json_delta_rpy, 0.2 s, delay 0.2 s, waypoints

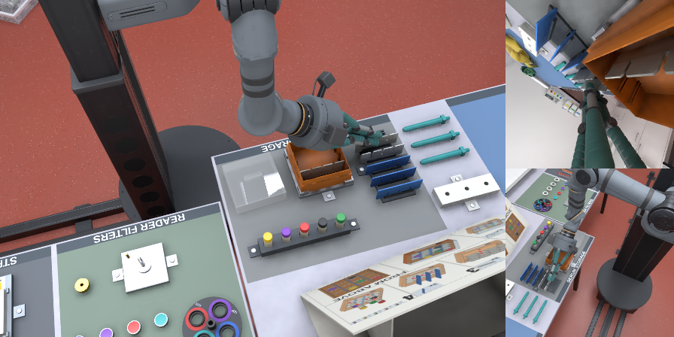R 437 -370 45, 80 1 -60, -60 0 -80, 3. Camera 88 -939 924, 8 54 -84, 97 -24 -6

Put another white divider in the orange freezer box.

{"arm": {"position": {"x": -0.6, "y": -0.1, "z": 25.9}, "rotation": {"roll": -0.3, "pitch": 0.1, "yaw": 0.5}, "grip": 0.00}}
